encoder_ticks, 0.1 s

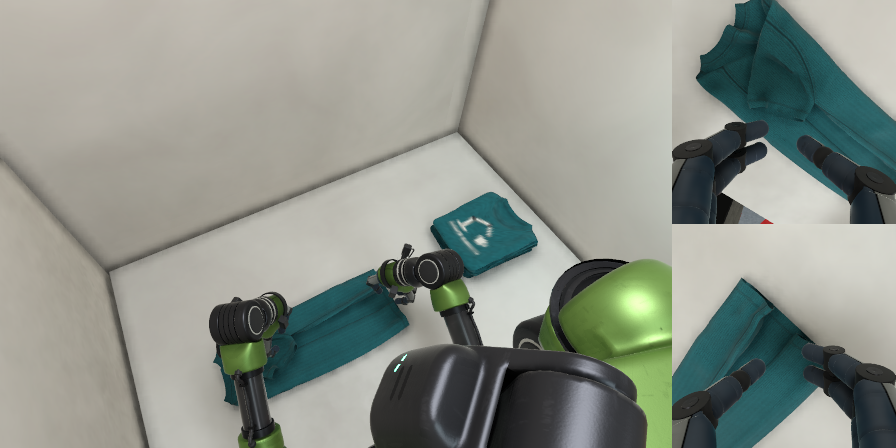R joints 8 -12 125 34 -80 126, 453 -209 91, 17 0 -99, -67 -73 -11, 34, tips 0 -26 146, 12 25 147, -12 25 147. L joints -14 0 125 24 -92 148, 452 83 143, -1 1 -100, 59 -81 -1, 26, tips 0 21 144, 12 -23 145, -12 -23 145. Torso joints 636. Base. Camera 41 99 1107, 53 -23 -82, -44 -90 -4
2139,1913,3472,2431,1141,3484,34,0,-26,146,12,25,147,-12,25,147,1889,2048,3469,2323,997,3732,26,0,21,144,12,-23,145,-12,-23,145,636,0,0,2048

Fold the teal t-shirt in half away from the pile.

2151,1946,3457,2476,1002,3404,34,0,-25,146,12,25,147,-12,25,147,1883,2131,3397,2375,960,3671,28,0,27,146,12,-25,146,-12,-25,146,636,0,0,2048
